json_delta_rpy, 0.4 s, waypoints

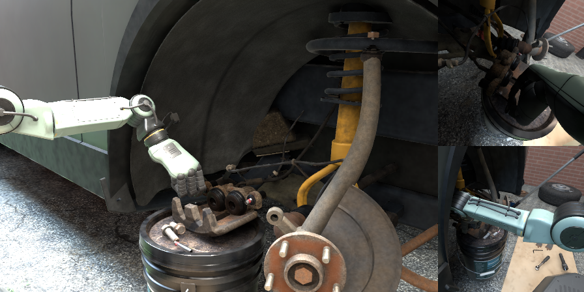R 689 -155 415, 25 5 -97, 0 -100 -5, 0, tips 22 49 127, 26 63 130, 8 53 80, -13 50 71. Camera -7 -1012 833, 66 71 -25, 73 -68 1

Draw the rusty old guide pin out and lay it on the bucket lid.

{"arm": {"position": {"x": 12.0, "y": 0.7, "z": 0.4}, "rotation": {"roll": -5.6, "pitch": -11.6, "yaw": -0.9}, "grip": 0.04, "thumb": {"thumb_x": 0.1, "thumb_y": -10.9, "thumb_z": 1.7}, "index": {"index_x": -1.2, "index_y": 10.7, "index_z": 1.6}, "middle": {"middle_x": 0.0, "middle_y": -0.1, "middle_z": 9.2}, "ring": {"ring_x": 0.1, "ring_y": -1.7, "ring_z": 8.2}}}
